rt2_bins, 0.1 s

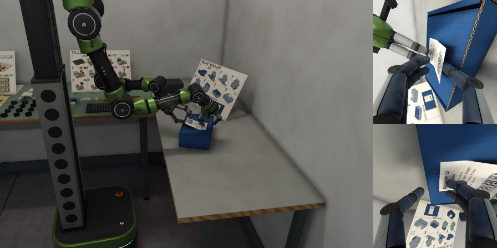R 639 -164 901, 16 43 -89, -94 35 0, 40, tips 0 -29 145, 12 29 147, -12 28 146. L 533 -126 916, 79 -35 -50, -46 20 -87, 21, tips 0 21 146, 12 -17 147, -12 -17 147. Base. Camera 145 -1480 1613, 24 85 -46, 97 -25 4

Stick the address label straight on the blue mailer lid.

0 128 128 128 128 128 128 173 128 128 128 128 128 128 128 128 128 127 129 128 128 128 128 219 128 128 128 128 128 128 128 128 128 128 128 128
